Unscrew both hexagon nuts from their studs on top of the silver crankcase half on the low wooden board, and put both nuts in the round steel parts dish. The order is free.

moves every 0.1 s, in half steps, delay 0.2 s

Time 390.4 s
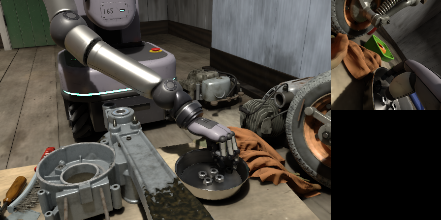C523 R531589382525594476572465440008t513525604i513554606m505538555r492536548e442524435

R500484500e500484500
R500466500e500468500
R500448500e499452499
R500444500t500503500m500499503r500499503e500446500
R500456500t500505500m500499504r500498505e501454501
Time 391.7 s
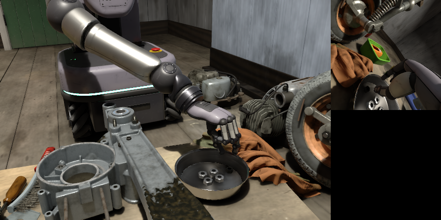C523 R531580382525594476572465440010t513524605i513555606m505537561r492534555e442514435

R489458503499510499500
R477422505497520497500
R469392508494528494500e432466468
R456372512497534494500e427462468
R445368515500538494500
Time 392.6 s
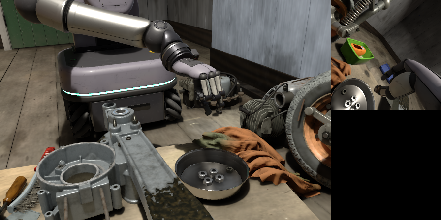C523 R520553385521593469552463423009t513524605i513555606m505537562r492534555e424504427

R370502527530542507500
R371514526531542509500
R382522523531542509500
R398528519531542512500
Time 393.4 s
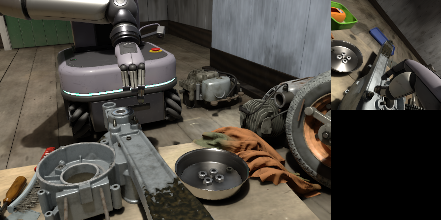C523 R484554393504600492512492401009t513524605i513555606m505537562r492534555e405502428

R500516500507514504500
hold
hold
hold
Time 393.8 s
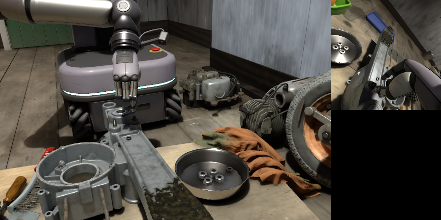C523 R483558393500600499500499400009t513524605i513555606m505537562r492534555e408504428

hold
hold
Re506468492
Re513440485
Re516416482
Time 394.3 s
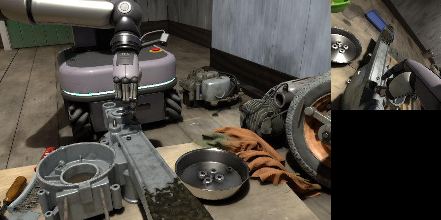C523 R483559393500600499500499400009t513524605i513555606m505537562r492534555e408503427

Re526408483
Re530406488
hold
hold
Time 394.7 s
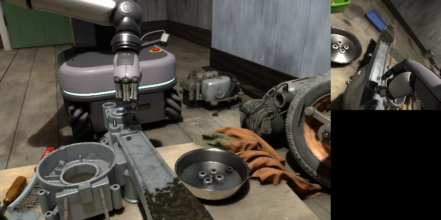C523 R483559393500600499500499400009t513524605i513555606m505537562r492534555e412489425

hold
R501498501
hold
R500498500
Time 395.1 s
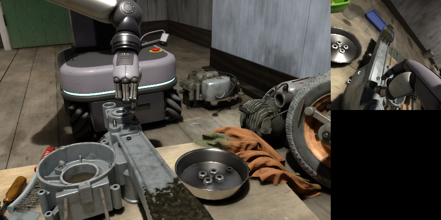C523 R483558393500600499500499400009t513524605i513555606m505537562r492534555e413485424

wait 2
R499500499500546500500
R499500499501590499500
R500500500501628499500
R500500503500636500500e600540508
R501504504499616501500
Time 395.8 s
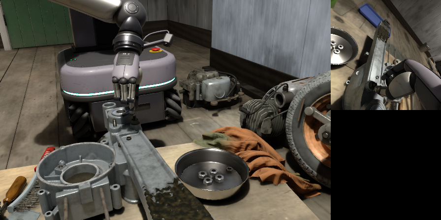C523 R483559393500600500473500404009t513524605i513555606m505537562r492534555e421487424

R501508504499588501500
R500516503500558500500
R500520503500538500500
R499522501500524500500
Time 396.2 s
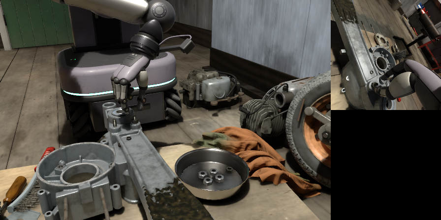C523 R483560393500600500422500437009t513524605i513555606m505537562r492534555e432492426

R500522500500514500500
R500518500500508500500
R500514500500506500500
hold
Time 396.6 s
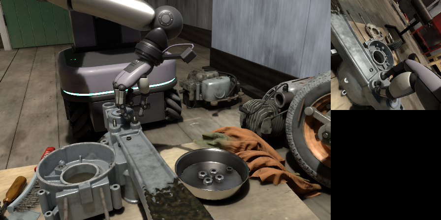C523 R483563393500600500414500449009t513524605i513555606m505537562r492534555e435495427

hold
hold
hold
Re503492500
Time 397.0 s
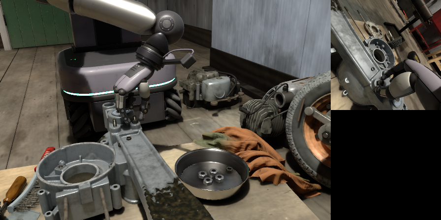C523 R483565393500600500413500451009t513524605i513555606m505537562r492534555e436496427

R501498501e516472499
Re520454500
Re530442502
Re532440505
Re538440510
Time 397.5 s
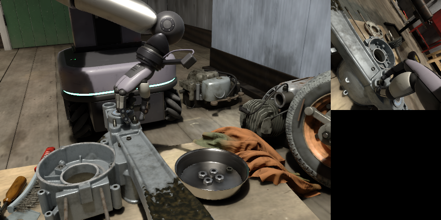C523 R483565393500600500413500451009t513524605i513555606m505537562r492534555e438490427

Re539438515
hold
Re524470510
R499498499
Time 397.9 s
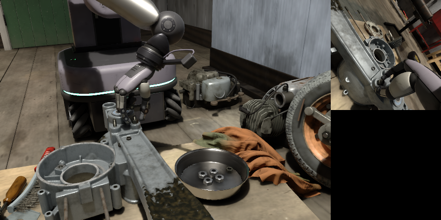C523 R483565393500600500413500451009t513524605i513555606m505537562r492534555e444481429

hold
hold
hold
R500498500500510500500t499504500i500496500
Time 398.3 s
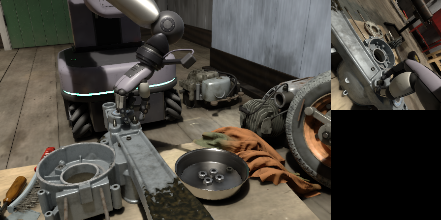C523 R483565393500600500413500451009t513524605i513555606m505537562r492534555e445479429

R500498500499516501500t499504499i500496499
Rt500509498i501491498m500500498r500500499
R500498503500498500500t500503499i500497499m500499500r500500501
R499498501500456500500t501507498i501495498m500500499r500500499
R499498501500412500500t501508498i501493498m500500497r500500497
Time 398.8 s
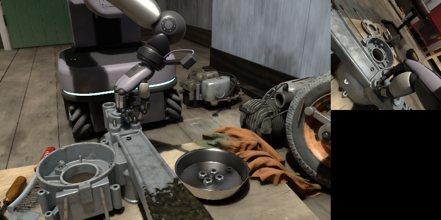C523 R483565393500600500410500456004t512527605i513550605m505537561r492534555e446480429

R499498501500378500500m500500497r500500497
R497498503500362500500m500500497r500500498
R497498503500358500500t500508498m500500497r500500498
R499498501500356500500r500500498
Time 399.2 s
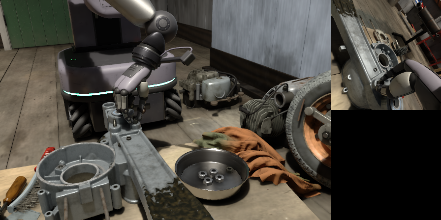C523 R483565393500600500431500427003t513527605i513549605m505537559r492534553e442475428

R499498501500356500500
R497498500500356500500t499508498m500500498r500501498e414474495
R499498499500356500500
R499500499500356500500
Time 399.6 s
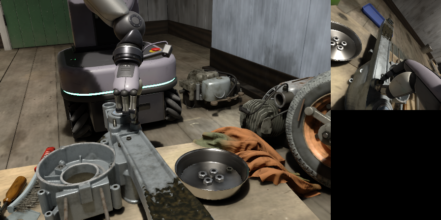C523 R483565393500600500512500401003t514527605i513549605m505537556r492534550e427466427

R499500499500356500500
R499498499500356500500
R499498496500356500500
R499500496500356500500e528538492
